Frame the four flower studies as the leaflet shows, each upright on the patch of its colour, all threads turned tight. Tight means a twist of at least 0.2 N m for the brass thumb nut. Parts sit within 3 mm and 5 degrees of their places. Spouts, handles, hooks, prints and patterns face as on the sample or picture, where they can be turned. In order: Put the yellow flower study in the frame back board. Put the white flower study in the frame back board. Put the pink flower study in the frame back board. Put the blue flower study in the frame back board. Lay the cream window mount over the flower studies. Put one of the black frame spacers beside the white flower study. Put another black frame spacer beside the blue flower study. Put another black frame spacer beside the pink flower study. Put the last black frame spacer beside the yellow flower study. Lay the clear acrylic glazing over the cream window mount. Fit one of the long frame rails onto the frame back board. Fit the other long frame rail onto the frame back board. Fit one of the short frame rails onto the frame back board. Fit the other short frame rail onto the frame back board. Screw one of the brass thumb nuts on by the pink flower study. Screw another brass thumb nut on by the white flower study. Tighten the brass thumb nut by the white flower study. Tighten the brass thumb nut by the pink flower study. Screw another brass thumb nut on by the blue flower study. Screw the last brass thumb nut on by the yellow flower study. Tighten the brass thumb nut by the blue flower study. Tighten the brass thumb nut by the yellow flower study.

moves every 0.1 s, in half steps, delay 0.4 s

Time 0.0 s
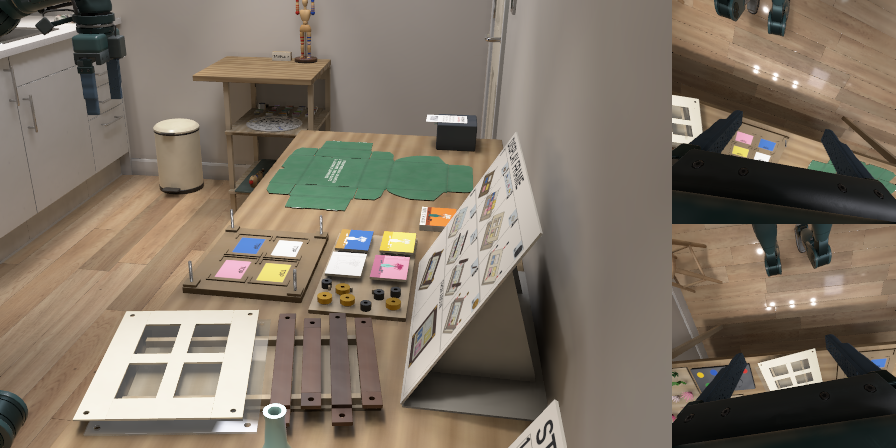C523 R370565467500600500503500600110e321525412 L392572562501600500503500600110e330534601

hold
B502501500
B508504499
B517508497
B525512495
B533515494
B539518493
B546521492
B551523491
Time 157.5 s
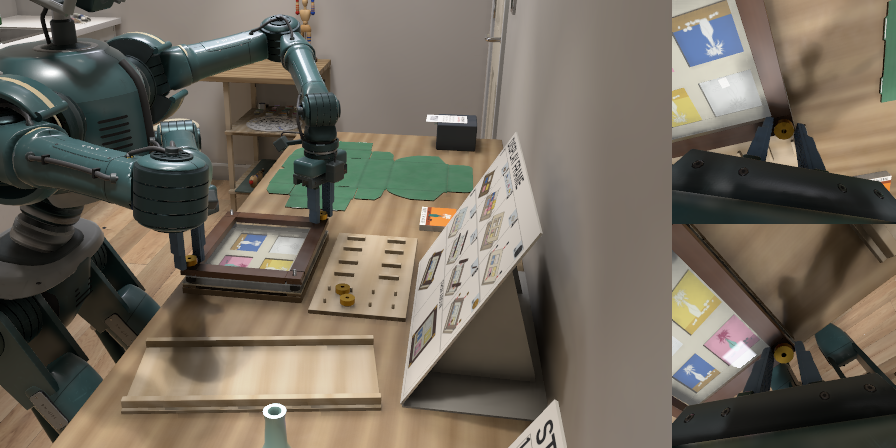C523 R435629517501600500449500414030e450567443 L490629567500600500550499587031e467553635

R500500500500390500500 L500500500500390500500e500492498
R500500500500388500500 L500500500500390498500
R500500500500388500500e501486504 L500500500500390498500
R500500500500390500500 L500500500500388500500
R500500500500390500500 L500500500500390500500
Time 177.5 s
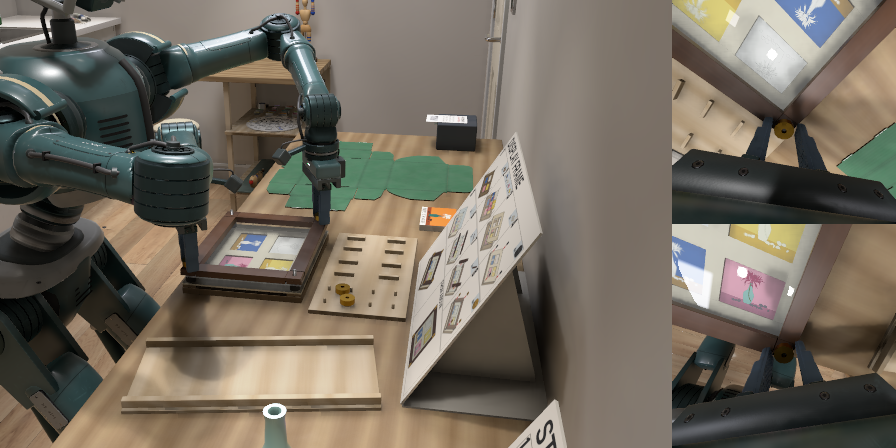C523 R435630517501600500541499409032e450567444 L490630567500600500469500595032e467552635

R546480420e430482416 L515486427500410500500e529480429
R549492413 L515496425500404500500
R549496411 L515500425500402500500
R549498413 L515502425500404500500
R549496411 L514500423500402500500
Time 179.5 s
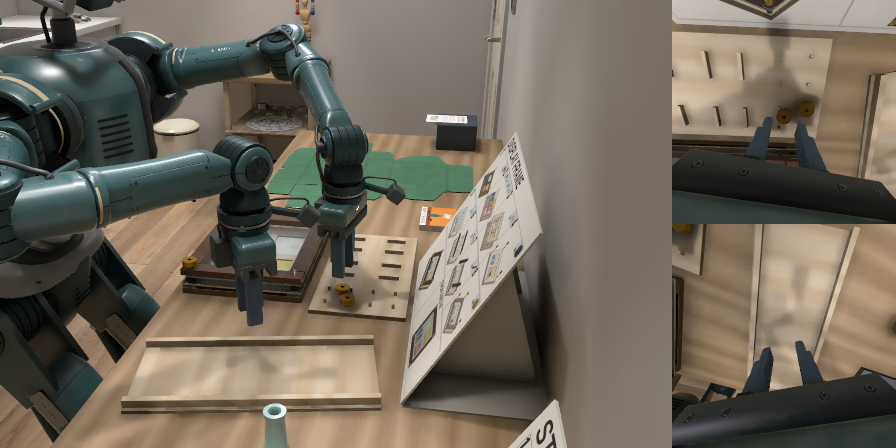C523 R469619457500600500541500409032e410563410 L501630511501600500466500406032e475550577

L492528503
L494534503
L496532503
L498526500
L498522500
L500512500
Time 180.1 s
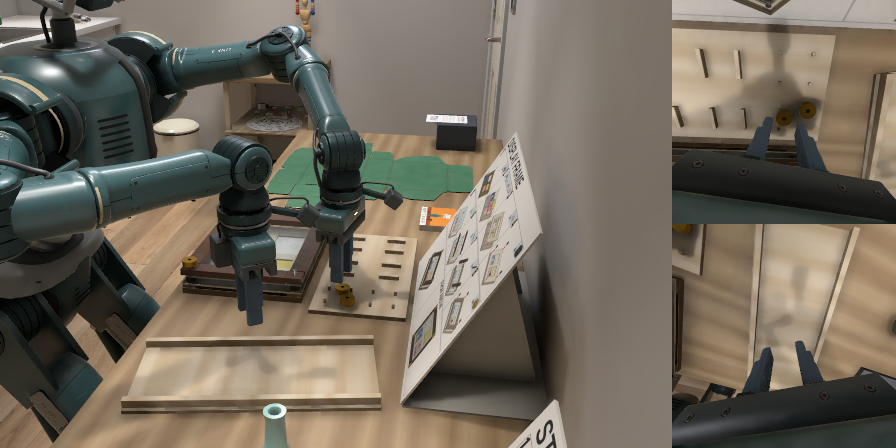C523 R469619457501600500541500409032e410563410 L500634511501600500466500406032e475553577

hold
hold
L500500500498500502480
hold
L500500500500500500500
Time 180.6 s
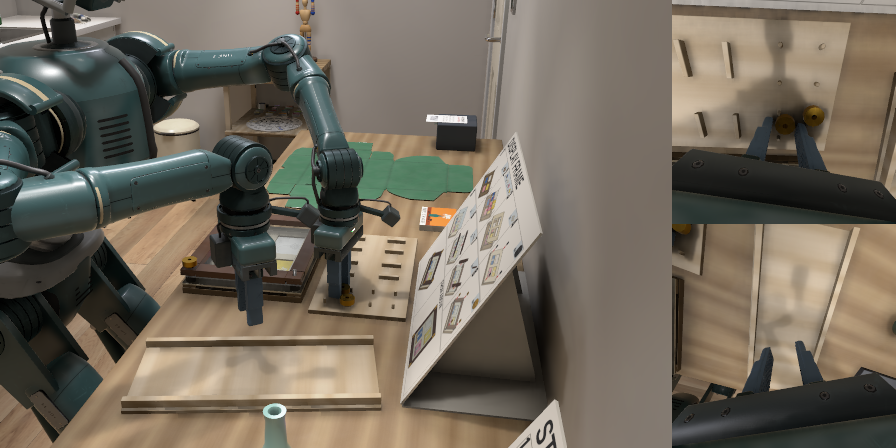C523 R469619457501600500541500409032e410563410 L500639511501600500466500406032e475555576

hold
hold
hold
L500480500
L500456500
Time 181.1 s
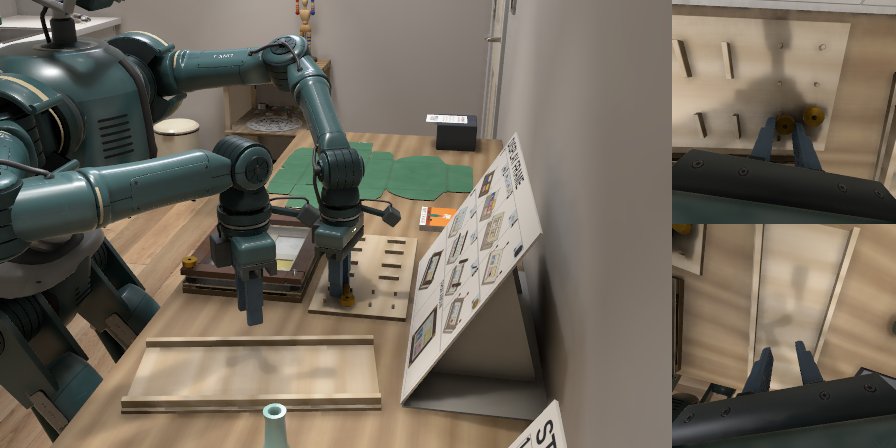C523 R469619457501600500541500409032e410563410 L500639511500600500466500406025e475556577

L498428502500496500500
R502500502500496500500 L492416511500492500500
R513500516500484500500 L474438540500474500500
R526502534500468500500 L454472566500456502500
R541504556500448500500 L444492582500446502500
R554504571500432500500 L440498584500442502500e483448572
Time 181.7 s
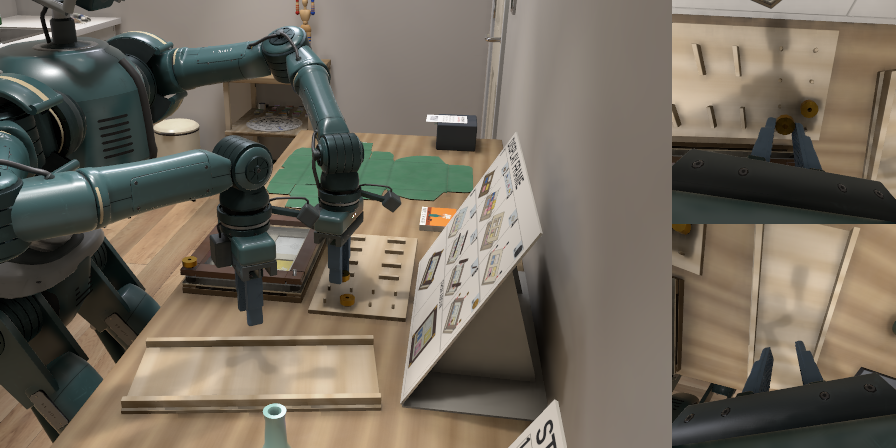C523 R469619457501600500541500409032e410563410 L499630511500600499467500406025e475550578

R559504578500424500500e581494550 L440502584500442502500
R561506582500422500500e582496560 L440502584502444502500
R561506582500422500500e577500565 L440500584502444502500
R559506580500422500500e569502568 L440500582500442502500e470470567
R559504580502422498500e564502573 L440500584500442500500e474494581
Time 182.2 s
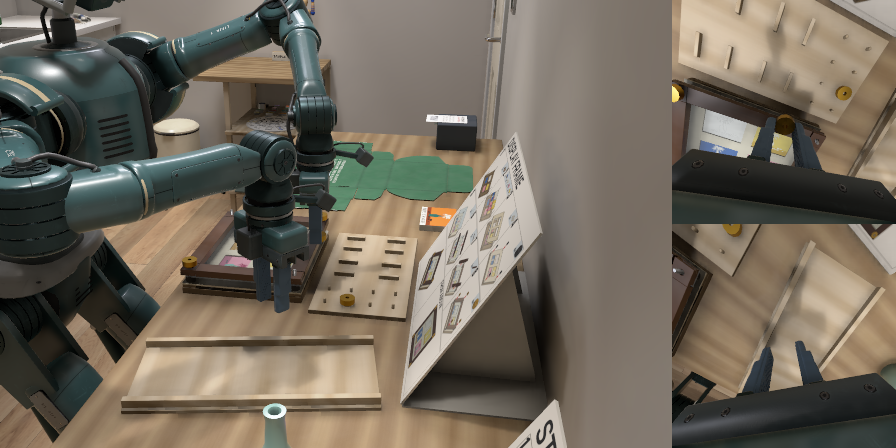C523 R477619469500600500572500431032e423563416 L488622528501600499506499400025e472536596

R559506578502424498500 L440502584502444500500e480516592
R551520567500434500500 L444500580502446502500e475516587
R541534552500448500500 L449500573500450502500e471520584
R522538527502470498500 L460500555500462500500e476522566
R507534509 L475502534502476500500e486522543
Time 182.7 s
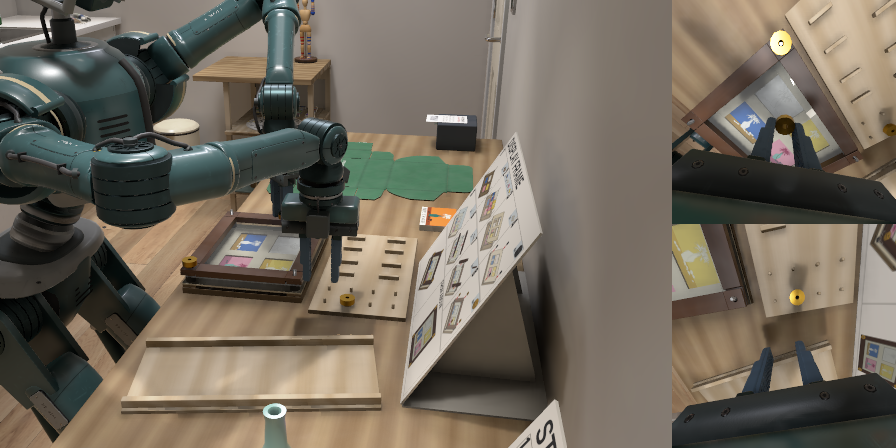C523 R494621491500600500600500498032e444562435 L471622551501600499556499417025e465527615

R500520500 L488500514502488502500e495514519
L497500505
hold
hold
R500516498
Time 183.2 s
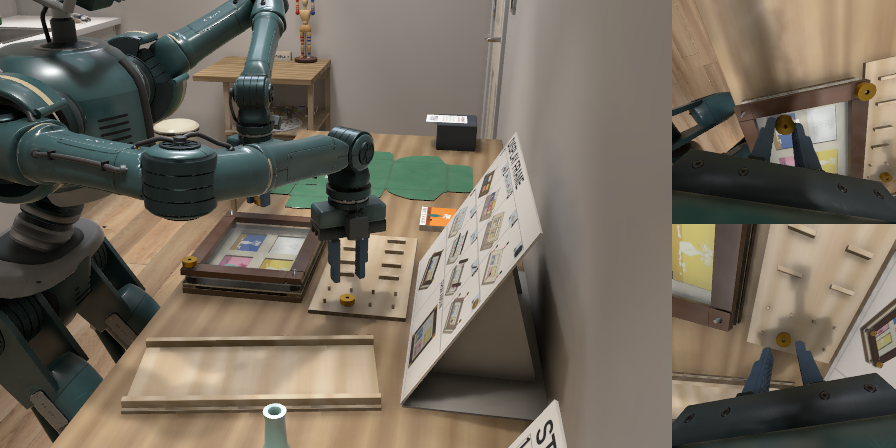C523 R503628502500600500593500536032e452567447 L459622568501600499584499446025e459533635

R502530498498500500500
R500534498
R500530500
R500528500
R500522500
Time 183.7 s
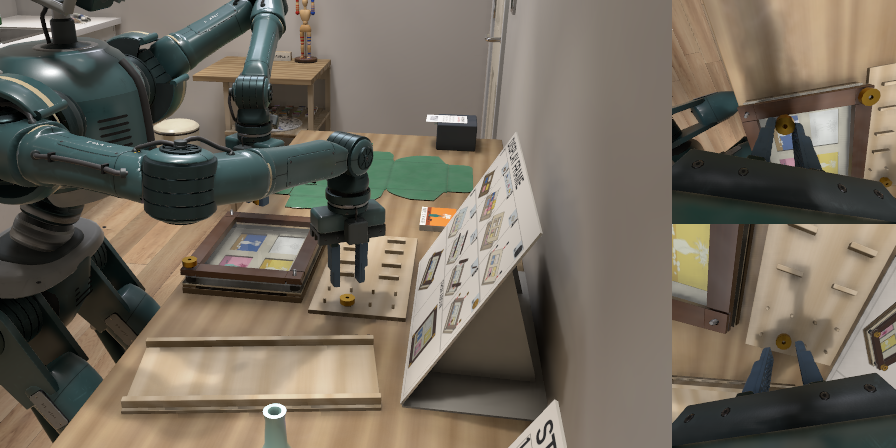C523 R503630502501600501593499536032e452568447 L459622569500600500585500447025e459533636

R498512500
hold
hold
hold
R502500500500500500480
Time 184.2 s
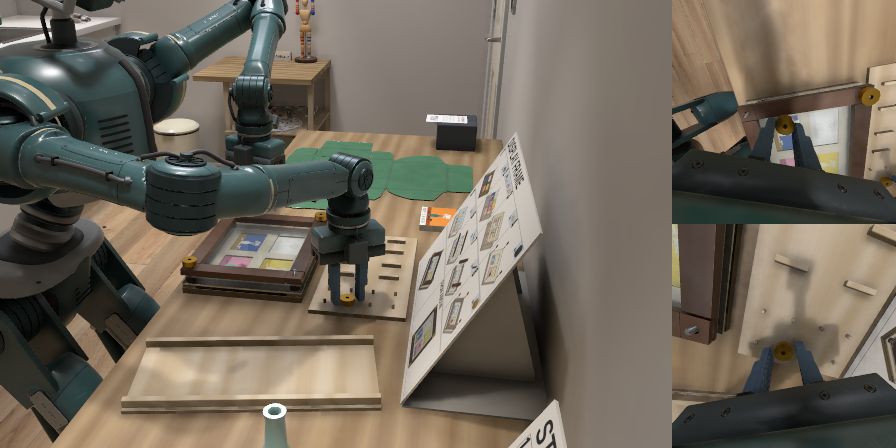C523 R503638502500600500593500536032e452572448 L459622569500600500585500447025e459533636

hold
R500500500
hold
hold
hold
hold
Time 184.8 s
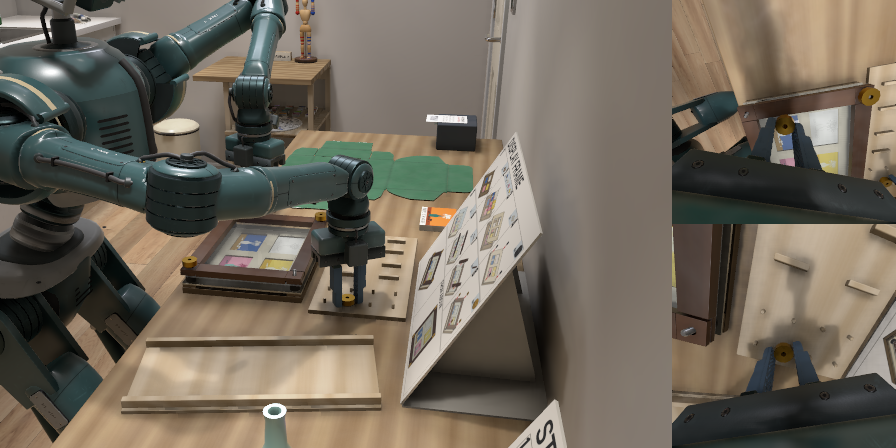C523 R503639502500600500593500536024e452572448 L459622569500600500585500447025e459533636

hold
R500478500
R500454500
R498426500500494500500
R498416502500482502500
R495440507502450502500
R494474511500420500500
R492494511500406500500
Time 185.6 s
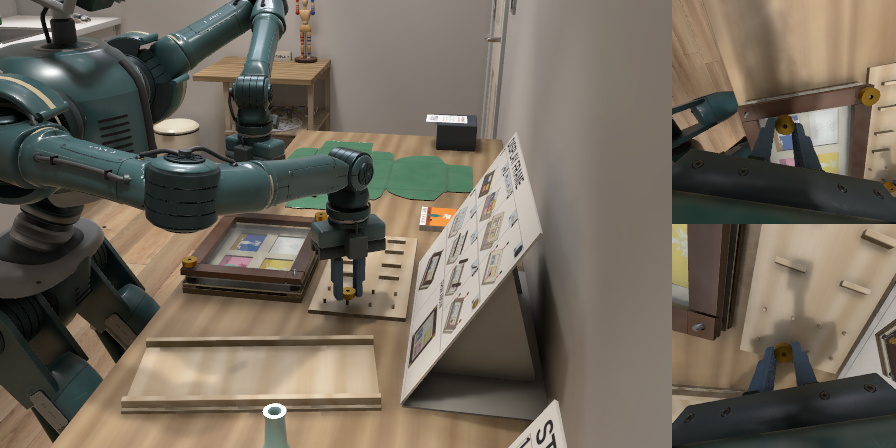C523 R503634502500600500593500536023e452570448 L459622569500600500585500447025e459533636

R492498511500404500500
R490502512500406500500
R490502512500404500500
R492500511500404502500
R492500511500410500500
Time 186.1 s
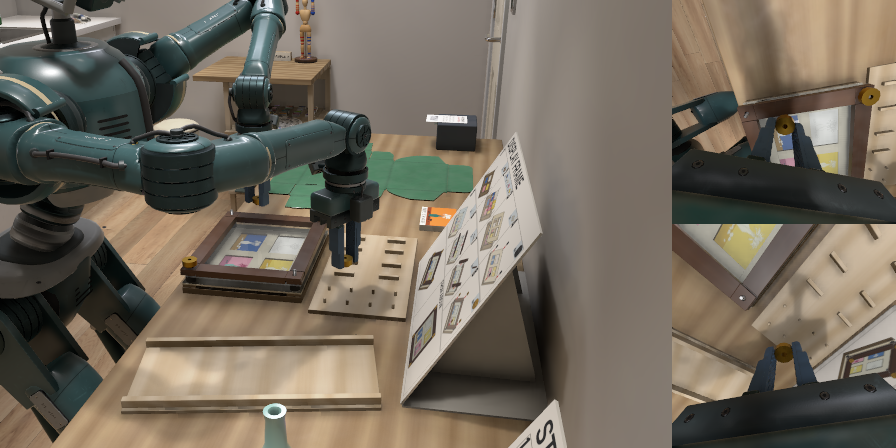C523 R501621504500600500562500579023e452564447 L459622569500600500585500447025e459533636

R493500509500428500500
R497500505500450500500
R498500502500474500500
hold
hold
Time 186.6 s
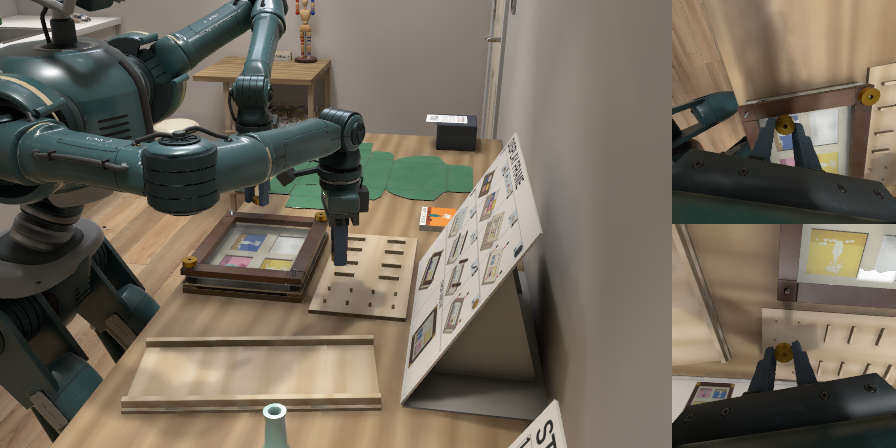C523 R499622507500600500478500598023e452565448 L459622569500600500585500447025e459533636

hold
B495500500
B483500500
B469500500
L496498501500500498500 B462500500
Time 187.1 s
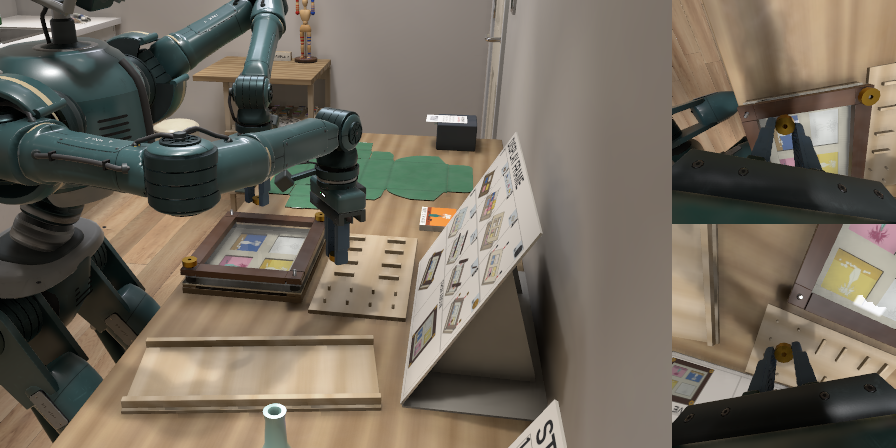C523 R498622508500600500456500590023e452565448 L459622569500600500585500447025e459533636

B467500500
B482500500
hold
hold
hold
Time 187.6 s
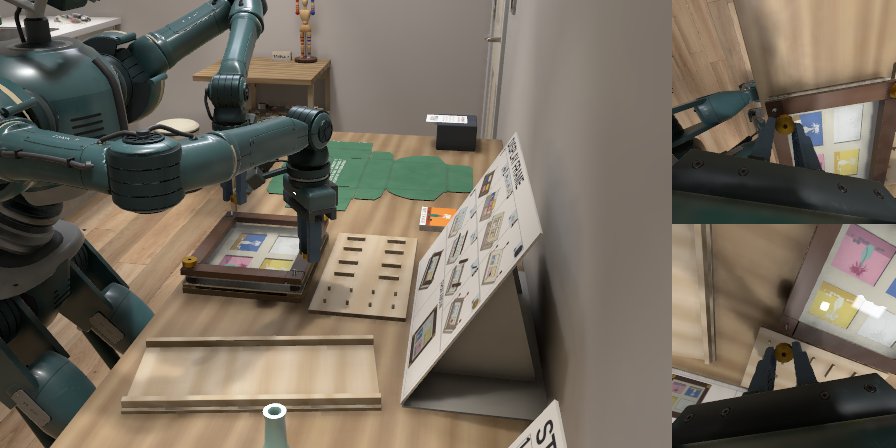C523 R485621510500600500456500590023e441565450 L445622571501600500585499447025e448533637

hold
hold
hold
hold
R496502499
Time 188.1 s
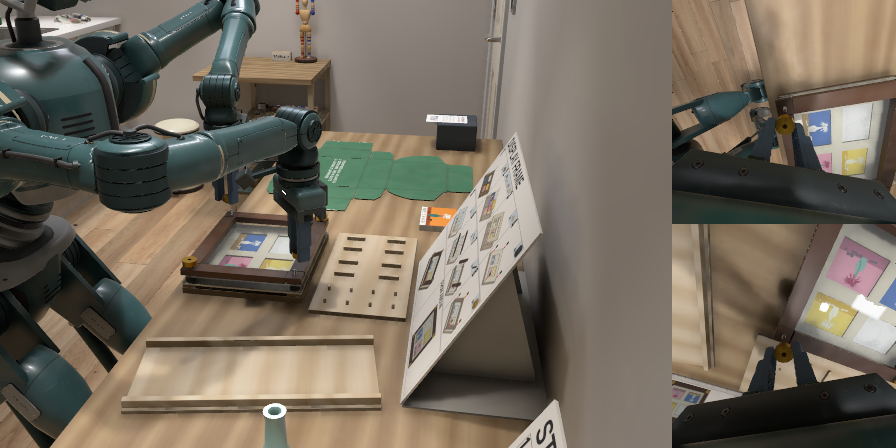C523 R483622510500600500456500590023e437565451 L443622571500600500585500447025e443533638

R493506497
R493508497
R494508499
R494508499
R496508499
R498510498
R500510500
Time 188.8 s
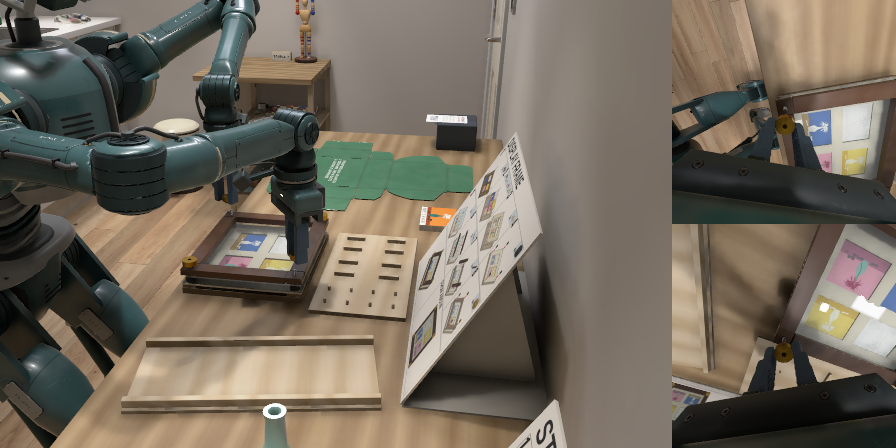C523 R481623510500600500456500590023e436566450 L443622571500600500585500447025e443533638

R500510500
R500510500
R500510500
R500510500
R500510500
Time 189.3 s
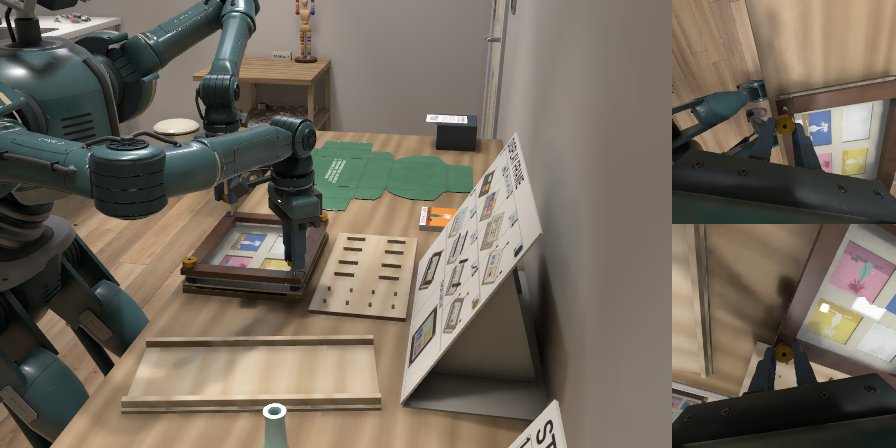C523 R481625509500600500456500590023e436567449 L443622571500600500585500447025e443533638

R500510500
hold
R500500500
hold
hold
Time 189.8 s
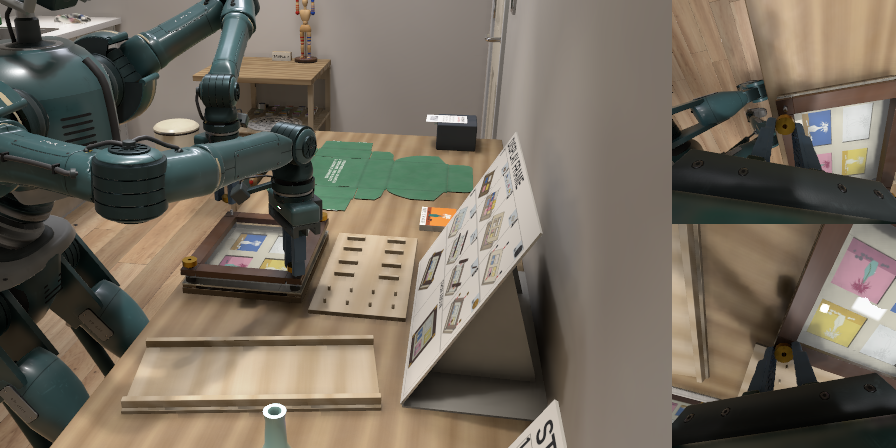C523 R481628509500600500456500590023e436568449 L443622571500600500585500447025e443533638

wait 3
R502500500 L500500502
L503504504
L503506506
L505508507e500514510
L503508508e500520516
L503508506e502520514
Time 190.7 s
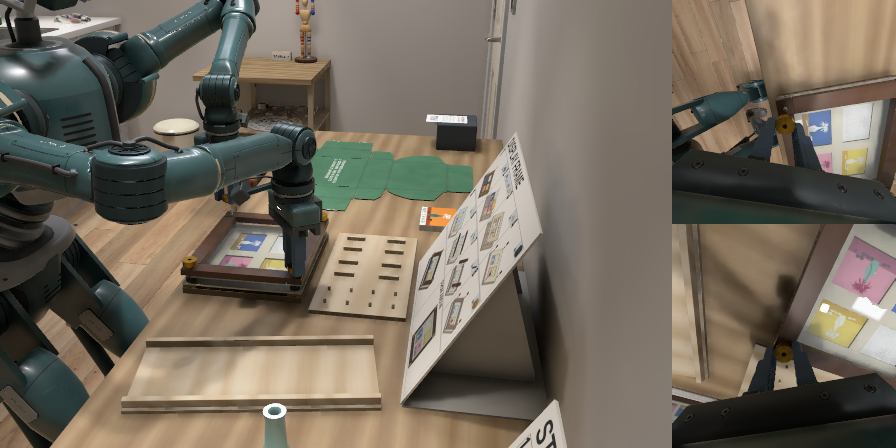C523 R481628509500600500456500590023e436568449 L443622571500600500585500447025e443533638

L503508504e503516508
L502508500
L500510500
L500510500e506514501
L500510500e505520507
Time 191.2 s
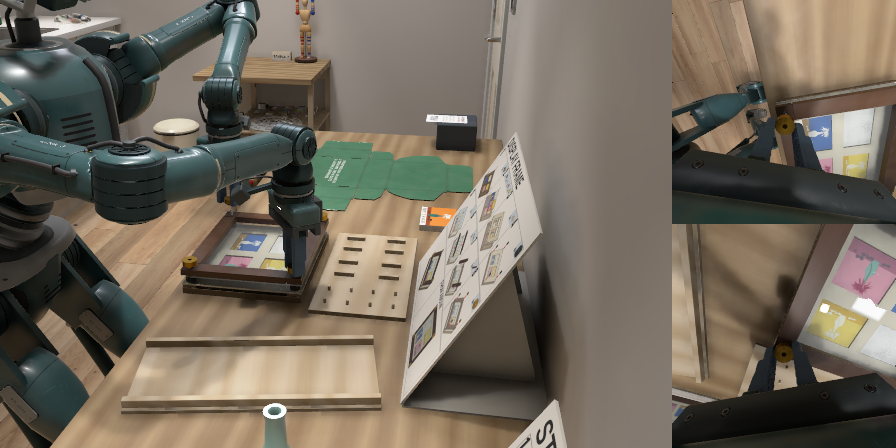C523 R481628509500600500456500590023e436568449 L444624573500600500585500447025e443537641

L500510500e505520505
L500510500e504516501
L500510500e504510499
L500508500
hold
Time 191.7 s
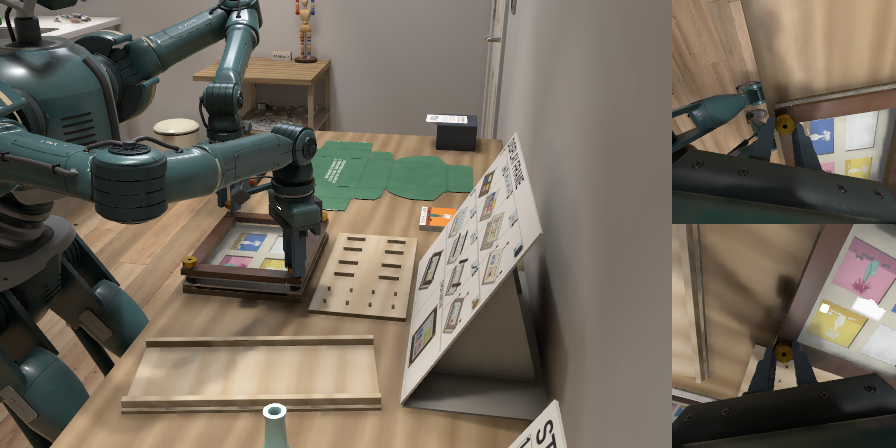C523 R481628509500600500456500590023e436568449 L444627573500600500585500447025e445542642

R500500500 L500500500
hold
hold
hold
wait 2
L502500500500500500510
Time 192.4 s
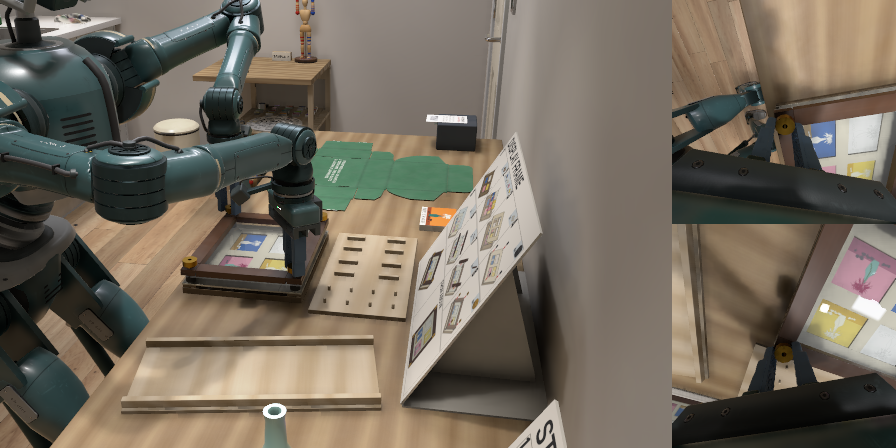C523 R481628509500600500456500590023e436568449 L444629573500600500585500447025e445543642

L502500500500500500506
hold
hold
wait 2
L503500504
L505500509
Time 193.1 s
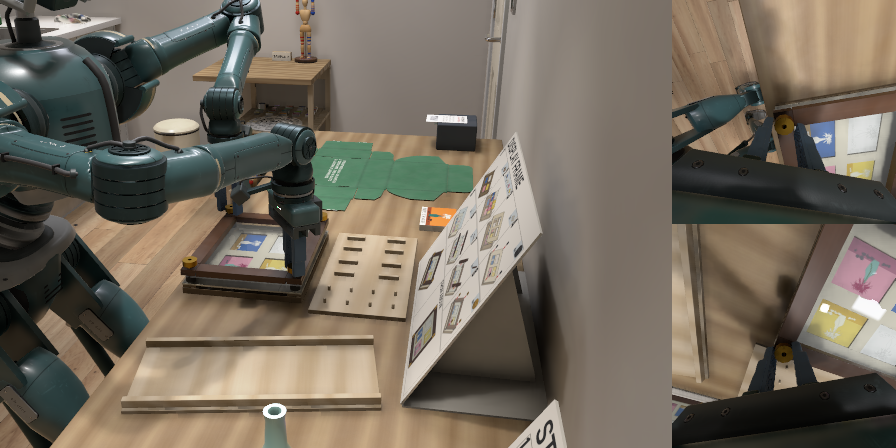C523 R481628509500600500456500590023e436568449 L444629573500600500585500447031e445543642

hold
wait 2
R500500500500544500506 L500500500500544500490
R500500500500588500500 L500500500500588500500
R500500500500604500500 L500500500500606500500e500500500
R500500500500604500500 L502500500500606498500
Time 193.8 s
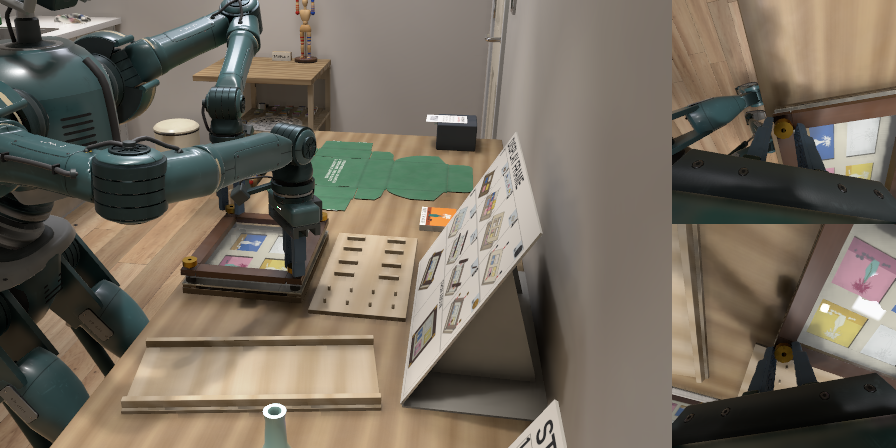C523 R481628509500600500456500590023e436568449 L445629574500600500585500447031e444544643

R500500500500604500500 L500500500500606498500
R500500500500604500500 L500500500500606500496e500498500
R500500500500604500500 L500500500500604500500
R500500500500604500500 L500500500500606500500
R500500500500606500500 L500500500500606500500e500498500
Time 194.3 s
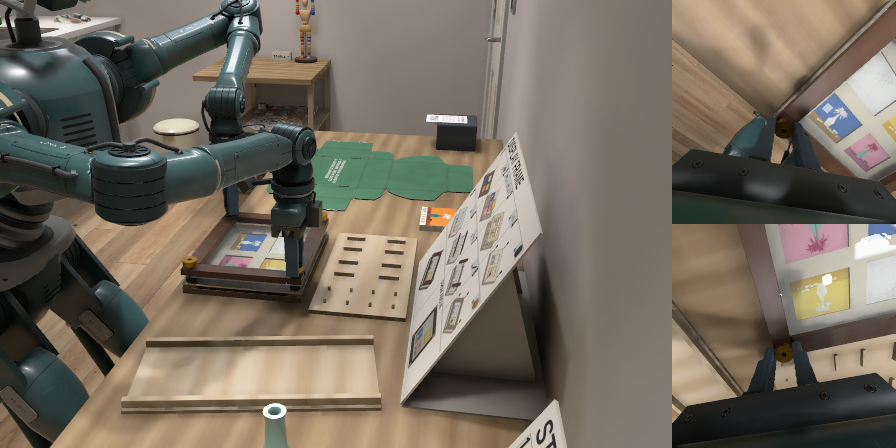C523 R481628509500600500525500597023e436569449 L445629574500600500529500404024e445544643

R500500500500604500500 L500500500500604500500
R500500500500604500500 L500500500500606500500
R500500500500606500500e500494502 L502500500500608500500e500500500
R500500500500606500500 L502500500500606500500
R500500500498604500500 L502500500500604500500
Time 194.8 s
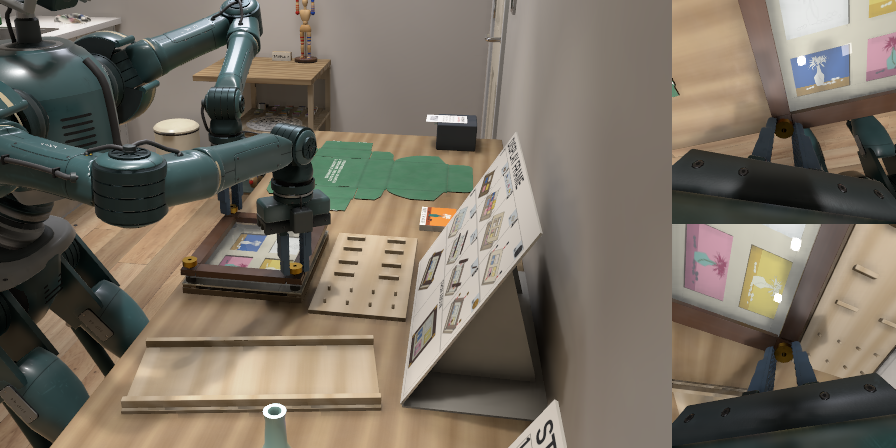C523 R481628510500600500595500532023e436569449 L445629574501600500435500424023e445544643

R500500500498604500500 L500500500500606500500e500498500
R500500500500604500500 L500500500500606500500
R500500500500606500500 L500500500500606500500
R500500500500606500500 L502500500500606500500e500498500
R500500500500604500500 L502500500500606500500
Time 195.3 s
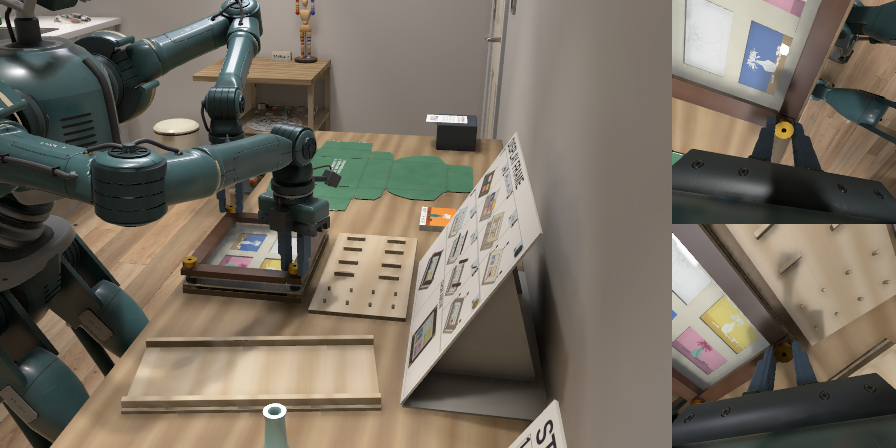C523 R481628509500600500573500432023e436569449 L445629574500600500403500522023e445545644

R500500500498604500500 L502500500500606500500
R500500500498604500500 L502500500500604500500e500498500
R500500500500604500500 L502500500500606500500
R500500500500604500500 L502500500500606500500
R500500500498606500500 L502500500500606500500e500498500
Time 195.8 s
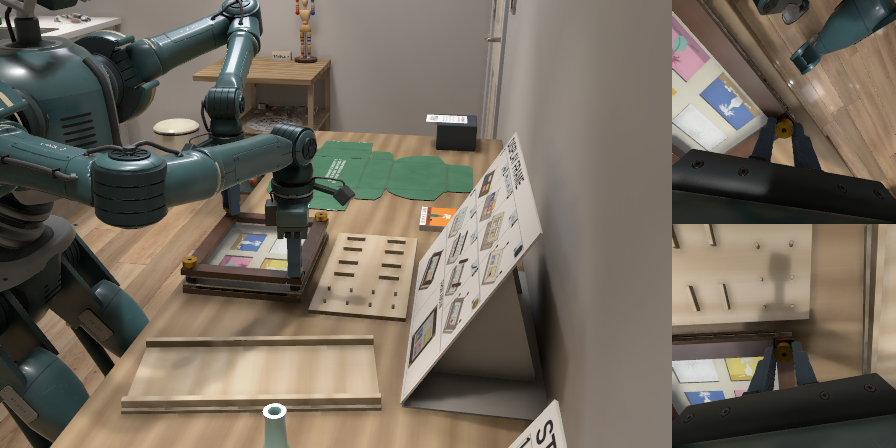C523 R481628509500600500493500400023e436570449 L445629574500600500457500590023e445545644

R500502500498604500500 L502500500500606500500
R500502500500604500500e500498500 L502500500500606500500
R500502500500606500500 L502500500500604500500
R500502500500598500500 L502500500500598500500
R500502500500562500500 L502500500498562500500e496496501
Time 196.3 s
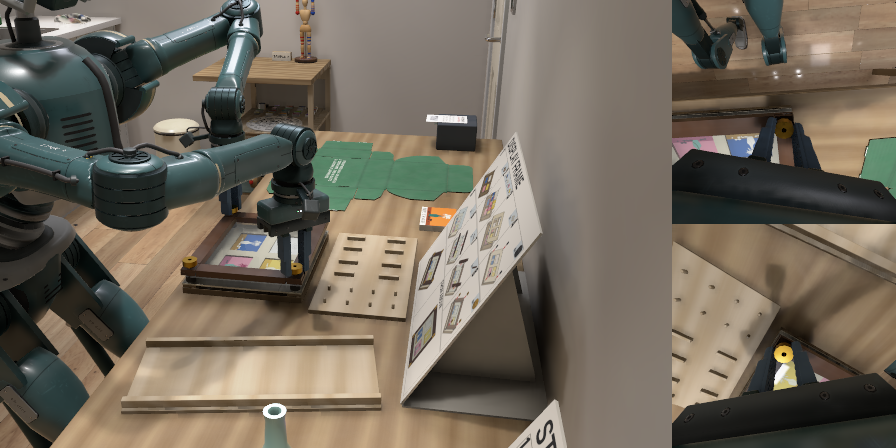C523 R481628509500600500413500451023e436570449 L445629574500600500552500585023e445545644

L502500500498522500500
L502500500500504498500
R500500500500500500500
hold
R500502500500492500510 L500500500500492500510
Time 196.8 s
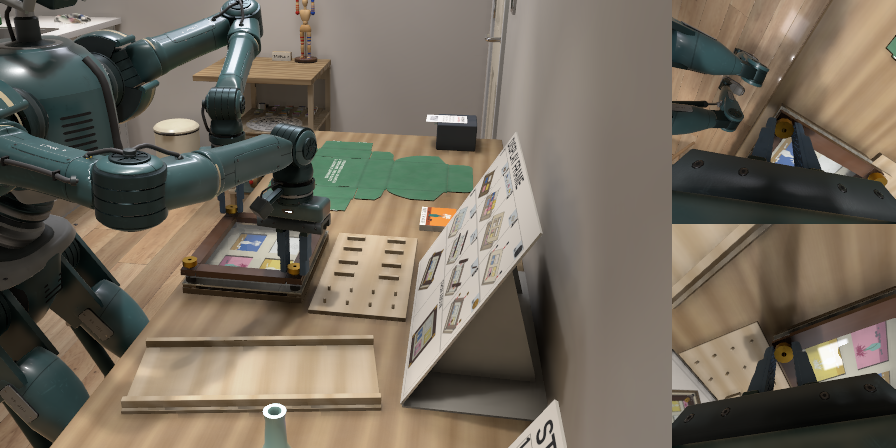C523 R481628509500600500406500533023e436571449 L445629574500600500599500517023e445545644

R500502500500454500508 L500500500500452500508
R500502500500412500500 L500500500500410500500
R500502500500392500500 L500500500500392500500e500500500
R500502500500388500500 L500500500500390500500
R500502500500390500500 L500500500500390500500
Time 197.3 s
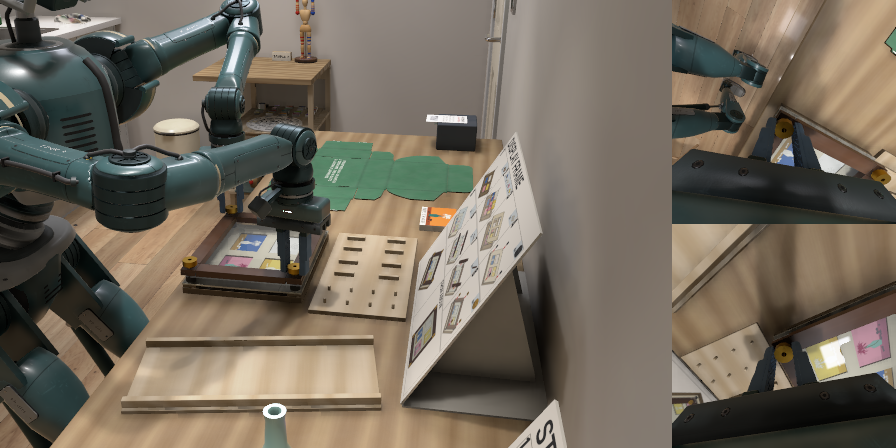C523 R481628509500600500405500532023e436571449 L445629574500600500599500516026e445544643

R500500500500390500500 L500502500500388500500e500496500
R500498500500390500500 L500500500500390500500
R500500500502388500500 L500500500500390500500
R500500500502388500500 L500500500500388500500e500500500
R500500500500390500500 L500500500500388500500
